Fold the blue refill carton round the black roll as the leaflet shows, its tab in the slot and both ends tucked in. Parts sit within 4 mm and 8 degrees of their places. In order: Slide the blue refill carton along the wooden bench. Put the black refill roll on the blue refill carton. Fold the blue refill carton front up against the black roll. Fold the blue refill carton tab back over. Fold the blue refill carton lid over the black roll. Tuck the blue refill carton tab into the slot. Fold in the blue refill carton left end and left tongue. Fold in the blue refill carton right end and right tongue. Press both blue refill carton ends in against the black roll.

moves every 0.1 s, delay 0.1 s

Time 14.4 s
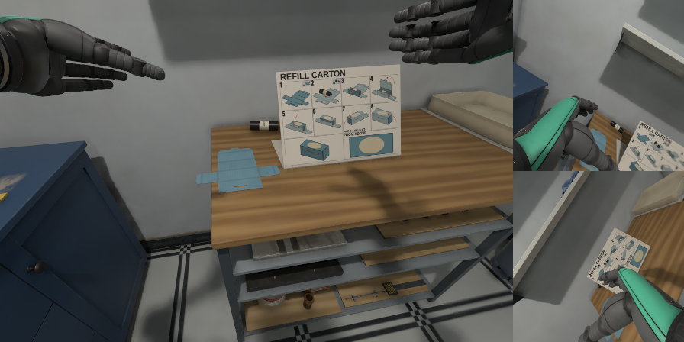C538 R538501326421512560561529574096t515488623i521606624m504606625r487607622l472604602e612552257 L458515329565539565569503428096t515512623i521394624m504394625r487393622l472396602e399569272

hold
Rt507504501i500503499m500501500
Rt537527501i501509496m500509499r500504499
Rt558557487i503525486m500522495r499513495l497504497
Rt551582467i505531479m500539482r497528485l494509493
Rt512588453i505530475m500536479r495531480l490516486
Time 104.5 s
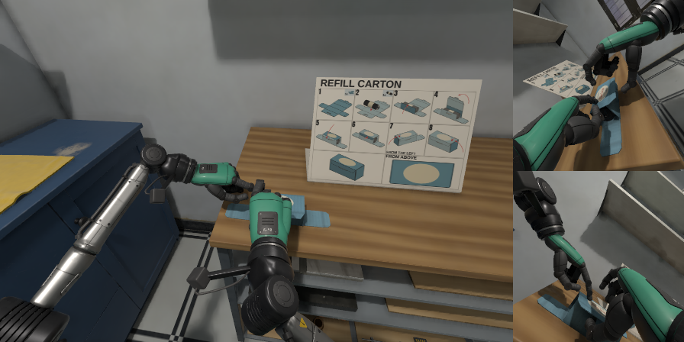C538 R500587331504569573504427569038t515509617i515582614m506543574r490540566l479539560e563605239 L485600345537593505408537488000t533422595i529384619m506459564r490462559l478463555e415587269

R503494512491505501500t500510499i501491498m500501498r500500498l500500498e488494518 Li499516506
R503498512495503501500t500501497i500500498m500501500r500500501l500499500e495494515 Li498516506
R502499508t500504499i500496499m500500499r500500499l500500499e499497509 L501508500i498517506
R501500503499500500500t501507498i501495499m500500497r500500497l500500498 Li498518506
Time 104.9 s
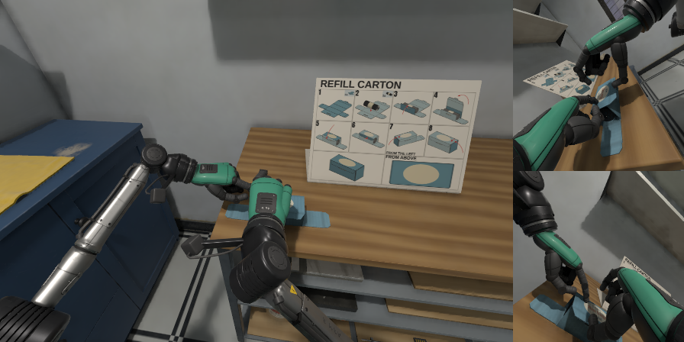C538 R501585335507576564509436576030t515516612i516578611m506544573r490540566l479539559e560603245 L485600345537593505408537488000t533422595i529385619m506459564r490462559l478463555e415587270

Rt500497499i500503500m500500501r500500501l500500501 Li498519506
Rt500495499r500500502 Li498520506
Rr500500502l500500502 Li498520506
Li497521506
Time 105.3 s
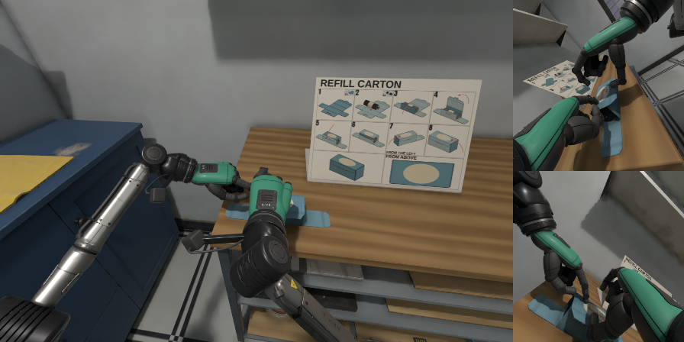C538 R501585335507577564509436576033t515514611i515581611m506544574r490540566l479539560e560603245 L485599345537593505408538488000t533422595i530387620m506459564r490462559l478463555e415587270

R501500502 Li497522506
R501501503 Li497523506
Li497523506
Li497523506
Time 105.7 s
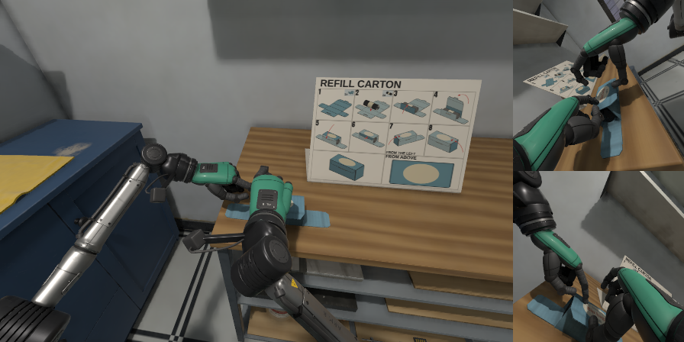C538 R501585336507577564509436576034t515513610i515581611m506544574r490540566l478539560e560603245 L486599345537593505408538488000t533422595i530388620m506459564r490462559l478463555e415587270

Li496523506
Li496524506
R500502505e503497505 L499509501
R500506510500501500500e509494512 L499508502i496525506
R501510510e509494510 L499508503
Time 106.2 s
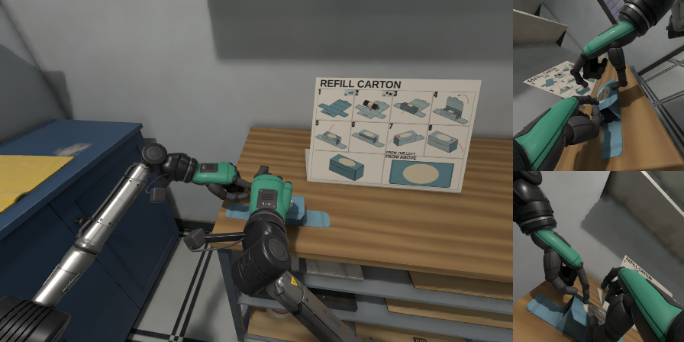C538 R501586338508577564510436576034t515513610i515581611m506544574r490540566l478539560e562602247 L486599345537593505408538488000t533422595i529389621m506459564r490462559l478463555e415587270

R501513506
R500512503 L499509501
R500513503 Li497524505
R500513503 L498509500
